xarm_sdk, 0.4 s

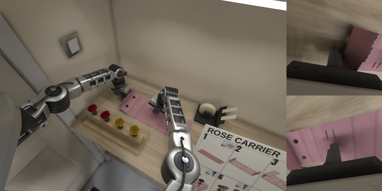R 625 -26 33, 10 29 -95, -2 -96 -29, 0. L 624 180 15, 1 -12 -99, -2 -99 12, 0. Camera 227 -150 655, 57 29 -77, 47 -88 2
right.set_servo_cartesian([625.5, -25.8, 33.0, -163.0, -5.2, -2.5])
right.set_gripper_position(0)
left.set_servo_cartesian([624.2, 180.5, 15.5, 172.9, -0.6, -1.0])
left.set_gripper_position(0)

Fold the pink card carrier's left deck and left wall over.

right.set_servo_cartesian([624.5, -51.7, 10.4, -164.7, -4.5, -2.2])
left.set_servo_cartesian([624.4, 179.9, 15.7, 172.9, -0.7, -1.0])
